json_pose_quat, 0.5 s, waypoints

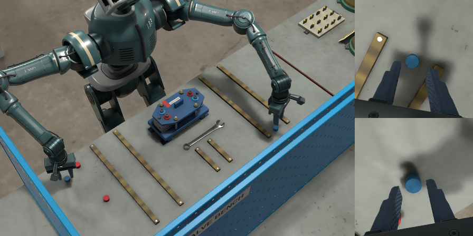R 246 -487 850, 0 0 -100, -45 -89 0, 35. L 618 349 891, 14 4 -99, 28 -96 0, 36. Base. Camera 1199 -696 2364, -47 39 -80, 64 77 0
{"right": {"position": [0.246, -0.487, 0.850], "rotation": [0.001, 0.972, -0.234, 0.000], "gripper": 0.035}, "left": {"position": [0.618, 0.349, 0.891], "rotation": [0.008, -0.987, -0.143, -0.074], "gripper": 0.036}, "base": [0.000, 0.000, 0.000]}

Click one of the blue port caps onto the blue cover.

{"right": {"position": [0.247, -0.487, 0.832], "gripper": 0.000}, "left": {"position": [0.617, 0.350, 0.857], "rotation": [-0.032, -0.996, 0.046, -0.069]}}
